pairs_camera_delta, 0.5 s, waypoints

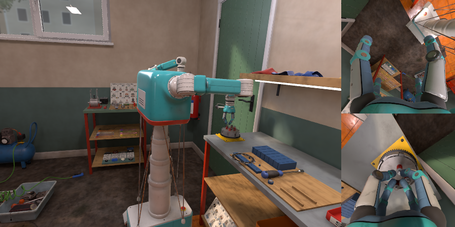R 413 64 1309, -2 97 24, 93 -7 36, 16, tips 0 -15 123, 15 0 123, 0 15 123, -15 0 124. L 85 -238 1591, -3 97 24, 36 23 -90, 126, tips 0 73 123, 73 0 123, 0 -73 123, -73 0 123. Base. Camera 482, 3 -97 -24

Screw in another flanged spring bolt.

R: position x=-1 y=+4 z=+7 rotation rx=+1.3 ry=-47.9 rz=-11.9 grip=+1 thumb thumb_x=+0 thumb_y=+0 thumb_z=+0 index index_x=+1 index_y=+0 index_z=+0 middle middle_x=+0 middle_y=+1 middle_z=+0 ring ring_x=-1 ring_y=+0 ring_z=+0 | L: position x=+0 y=+0 z=+0 rotation rx=+0.1 ry=+0.0 rz=+0.1 | base forward=+0 left=+0 turn_left=-0.1
